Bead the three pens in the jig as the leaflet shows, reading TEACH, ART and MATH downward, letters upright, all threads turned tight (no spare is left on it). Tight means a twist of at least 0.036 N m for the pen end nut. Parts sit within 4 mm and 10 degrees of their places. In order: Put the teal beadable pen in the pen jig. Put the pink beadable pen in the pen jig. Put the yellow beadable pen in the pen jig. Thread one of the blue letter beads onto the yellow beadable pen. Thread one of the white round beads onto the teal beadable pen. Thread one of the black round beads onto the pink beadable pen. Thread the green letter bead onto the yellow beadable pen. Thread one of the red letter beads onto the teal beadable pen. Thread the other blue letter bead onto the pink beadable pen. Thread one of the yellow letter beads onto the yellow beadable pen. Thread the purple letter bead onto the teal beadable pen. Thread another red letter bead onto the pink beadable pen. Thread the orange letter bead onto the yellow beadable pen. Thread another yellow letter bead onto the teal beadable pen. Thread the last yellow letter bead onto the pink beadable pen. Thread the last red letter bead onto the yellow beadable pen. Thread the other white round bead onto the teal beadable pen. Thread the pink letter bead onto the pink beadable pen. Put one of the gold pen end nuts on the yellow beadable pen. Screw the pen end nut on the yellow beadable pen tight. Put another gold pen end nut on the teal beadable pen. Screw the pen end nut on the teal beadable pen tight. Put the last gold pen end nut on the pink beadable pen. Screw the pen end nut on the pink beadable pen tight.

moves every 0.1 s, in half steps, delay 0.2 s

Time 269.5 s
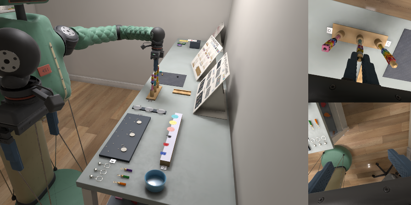C529 R438588346500600500477500403110e315538320 L509627582500600500520500598012e436592683

L499498502500490500500
hold
hold
L497498501500500500510
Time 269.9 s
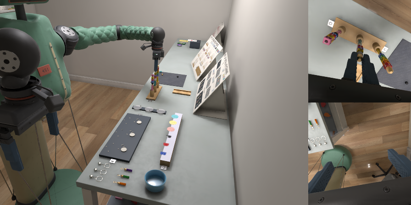C529 R438588346500600500477500403110e315538320 L509627583500600500503500600012e436592683

hold
hold
hold
L498494499
